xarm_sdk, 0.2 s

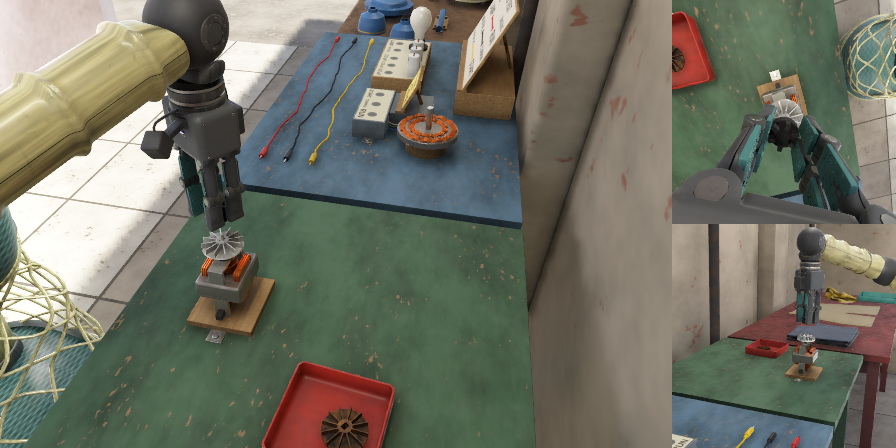R 684 42 972, -1 -1 -100, -90 44 0, 31. Camera 1027 -427 1389, -27 73 -63, 94 35 0
arm.set_servo_cartesian([683.6, 42.1, 971.9, 179.7, -0.6, -116.3])
arm.set_gripper_position(234)

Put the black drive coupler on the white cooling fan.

arm.set_servo_cartesian([683.7, 45.1, 971.8, 179.7, -0.6, -114.3])
arm.set_gripper_position(170)
